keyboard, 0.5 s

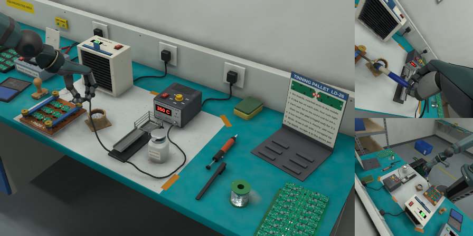R -277 734 1091, 17 97 -18, 80 -3 60, 6, tips 17 35 124, 23 57 126, 7 55 125. Base. Camera 917, 0 60 80, 100 0 0

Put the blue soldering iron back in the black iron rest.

> d17 f26 s40 i7 e14 j6 x6
